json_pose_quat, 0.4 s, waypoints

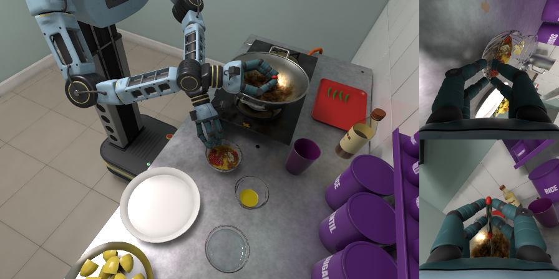R 674 -119 283, 90 44 0, 33 -67 -66, 4, tips 19 -10 131, 19 10 131, -19 11 130, -19 -10 131. L 568 -223 49, 57 -45 -69, 62 -31 72, 1, tips 19 7 131, 19 -10 131, -19 -7 130, -19 10 131. Camera 725 -671 668, -22 58 -79, 90 43 6
{"right": {"position": [0.674, -0.119, 0.283], "rotation": [0.394, -0.700, 0.094, -0.589], "gripper": 0.004, "thumb": [0.019, -0.010, 0.131], "index": [0.019, 0.010, 0.131], "middle": [-0.019, 0.011, 0.130], "ring": [-0.019, -0.010, 0.131]}, "left": {"position": [0.568, -0.223, 0.049], "rotation": [0.368, 0.796, 0.457, 0.148], "gripper": 0.001, "thumb": [0.019, 0.007, 0.131], "index": [0.019, -0.010, 0.131], "middle": [-0.019, -0.007, 0.130], "ring": [-0.019, 0.010, 0.131]}}

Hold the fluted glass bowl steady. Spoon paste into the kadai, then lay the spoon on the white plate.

{"right": {"rotation": [0.395, -0.699, 0.095, -0.589], "gripper": 0.000, "thumb": [0.019, 0.007, 0.123], "index": [0.019, -0.017, 0.114], "middle": [-0.019, -0.019, 0.111], "ring": [-0.019, 0.014, 0.118]}, "left": {"rotation": [0.369, 0.795, 0.457, 0.149], "gripper": 0.000, "thumb": [0.019, -0.002, 0.127], "index": [0.018, 0.003, 0.126], "middle": [-0.020, 0.006, 0.123], "ring": [-0.020, -0.004, 0.125]}}
